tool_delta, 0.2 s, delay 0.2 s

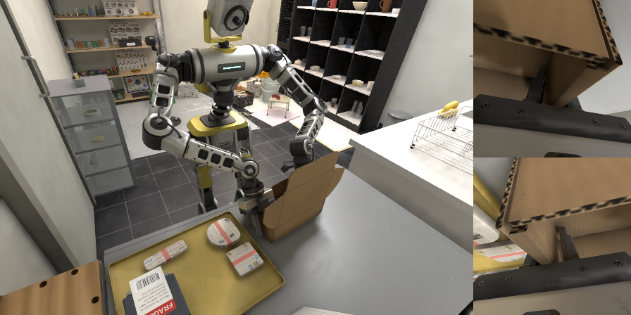R 101 628 499, 27 88 -40, 82 1 57, 26. L 292 627 623, 28 87 -40, 82 -1 57, 26. Base. Camera 1451, 1 57 82, 100 -2 0

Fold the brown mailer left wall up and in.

R492499469500499501500 L497499466501500501500 B500500500
